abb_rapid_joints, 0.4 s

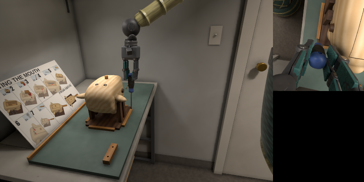R joints 125 61 31 108 -71 -55 -62, 663 -418 1025, -1 17 -98, 100 3 -1, 31. Torso joints 814. Base. Camera 293 341 1329, 37 -83 -42, -92 -39 -4
MoveAbsJ [125.2,61.4,31.0,107.7,-71.0,-55.1,-62.1], vmax, fine, tool0;
g_MoveTo 31.3;
Set_torso [814.2];
Set_base [0.0,0.0,0.0];

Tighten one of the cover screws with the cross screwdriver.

MoveAbsJ [127.7,63.4,30.7,108.5,-70.3,-57.0,-63.3], vmax, fine, tool0;
g_MoveTo 0.0;
Set_torso [813.2];
Set_base [-0.1,0.0,-0.1];
